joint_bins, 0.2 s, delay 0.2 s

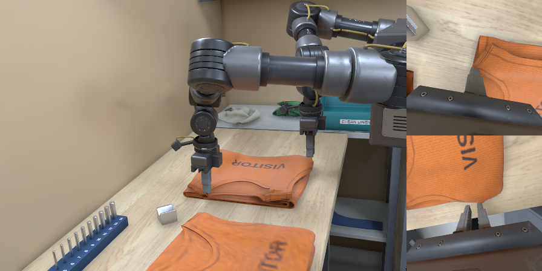R joints 106 -8 -108 121 -65 3 26, 336 14 984, 0 0 -100, 20 -98 0, 15. L joints 102 32 -123 96 -61 4 -15, 552 279 936, 5 1 -100, 20 -98 0, 0. Torso joints 788. Base. Camera -75 1183 1470, 54 -78 -32, -84 -54 -8

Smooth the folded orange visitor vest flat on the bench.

128 128 128 128 128 128 128 35 126 127 128 126 129 127 127 1 128 128 128 128
